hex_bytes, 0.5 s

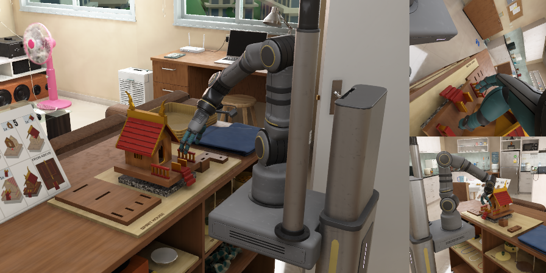R -43 574 1421, -27 94 20, -51 3 -86, 68, tips 13 -1 105, 20 79 105, 6 80 105. Base. Camera 728, 0 36 93, 100 0 0

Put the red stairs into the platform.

92A4ED5CA800800800275800800800800800800800800800800800800
